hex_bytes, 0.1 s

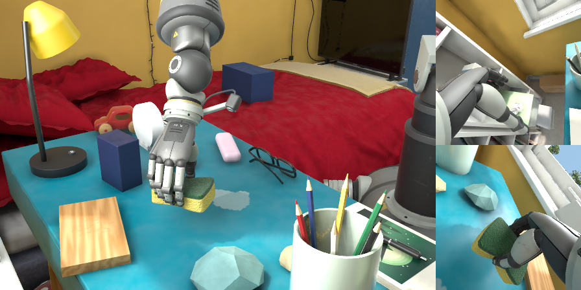R -60 378 658, 1 100 0, -27 0 -96, 40, tips 14 9 105, 17 63 105, 3 62 105, -11 58 103, -24 58 92. L 343 145 444, 0 100 0, 18 0 98, 81, tips 13 10 103, 18 -89 104, 3 -90 105, -11 -90 102, -24 -88 86. Camera 449, 0 41 91, 100 1 0

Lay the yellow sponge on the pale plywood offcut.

7848497FC7FB8008D5B488017FC80C800800800800800800800800800800800800800800800800800800000800800800800800800800800800800800800800800800
